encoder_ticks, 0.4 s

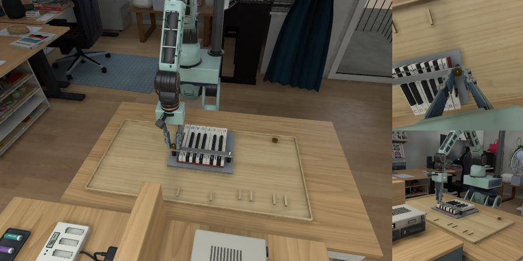R joints -8 34 -6 109 6 37 -5, 499 24 85, 0 0 -100, 7 -100 0, 23. Torso joints 321. Base. Camera 1160 209 779, -73 -10 -68, -15 99 0
1962,2439,1982,3285,2111,2470,1986,23,321,0,0,2048

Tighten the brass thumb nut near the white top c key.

1831,2456,1820,3286,2261,2485,2452,0,321,0,0,2048
